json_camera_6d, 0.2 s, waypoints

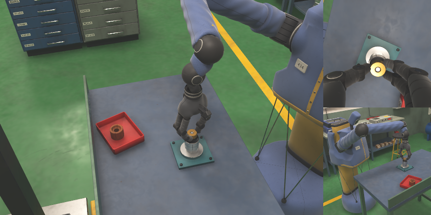R 114 90 1270, 5 75 66, -84 39 -38, 26, tips 0 -25 176, 15 23 178, -15 24 178. Base. Camera 1886, -5 -75 -66
{"arm": {"position": [0.114, 0.090, 1.270], "rotation": [0.539, 0.538, -0.648, -0.841, 0.386, -0.379], "gripper": 0.026, "thumb": [0.000, -0.025, 0.176], "index": [0.015, 0.023, 0.178], "middle": [-0.015, 0.024, 0.178]}, "base": [0.000, 0.000, 0.000]}

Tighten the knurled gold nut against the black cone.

{"arm": {"position": [0.115, 0.090, 1.269], "rotation": [0.543, 0.536, -0.646, -0.838, 0.391, -0.380], "gripper": 0.021, "thumb": [0.000, -0.026, 0.176], "index": [0.015, 0.024, 0.178], "middle": [-0.015, 0.025, 0.178]}, "base": [-0.001, 0.001, 0.000]}
